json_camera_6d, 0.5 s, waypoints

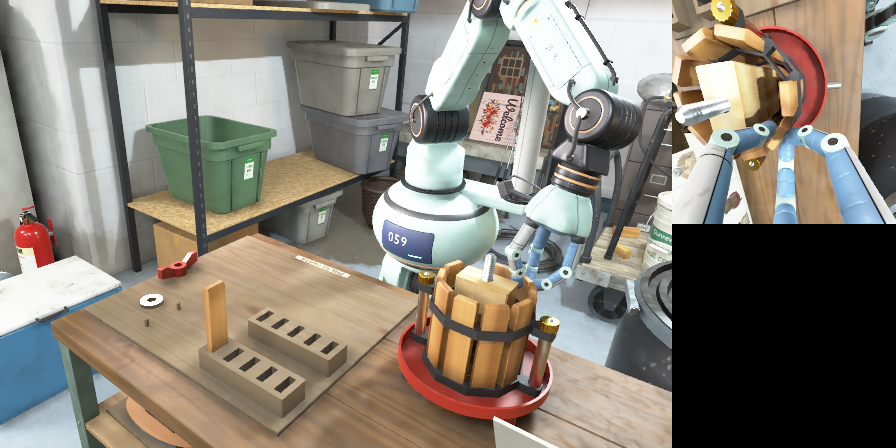R 293 87 753, -28 91 31, 92 17 34, 7, tips 0 -17 147, 5 7 144, -6 7 143. Base. Camera 549, 4 -92 -39
{"arm": {"position": [0.293, 0.087, 0.753], "rotation": [-0.259, -0.381, 0.888, 0.923, 0.173, 0.344], "gripper": 0.007, "thumb": [0.000, -0.017, 0.147], "index": [0.005, 0.007, 0.144], "middle": [-0.006, 0.007, 0.143]}, "base": [0.000, 0.000, 0.000]}

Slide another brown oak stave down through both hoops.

{"arm": {"position": [0.292, 0.087, 0.753], "rotation": [-0.259, -0.381, 0.888, 0.921, 0.179, 0.345], "gripper": 0.032, "thumb": [0.000, -0.023, 0.146], "index": [0.020, 0.011, 0.147], "middle": [-0.020, 0.011, 0.147]}, "base": [0.000, 0.000, 0.000]}
